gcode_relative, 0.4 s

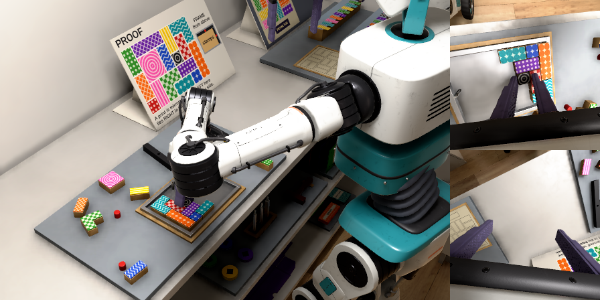R 498 -82 263, 1 1 -100, 26 97 1, 128. L 301 447 55, -9 28 -96, -28 92 29, 29. Base. Camera -518 945 992, 61 -47 -63, -61 -79 0

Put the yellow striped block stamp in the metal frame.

T2 G91 G1 X23.5 Y13.4 Z29.7 A-7.2 B-2.3 C9.5 S34.4
